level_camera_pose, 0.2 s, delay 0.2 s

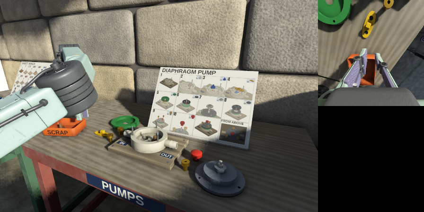R -330 276 702, 0 100 1, -8 1 -100, 21. Base. Camera 372, 0 33 95, 100 1 0
R417569426500600501492501400021 B500500500

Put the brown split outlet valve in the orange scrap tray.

R442566416500600500495500400021
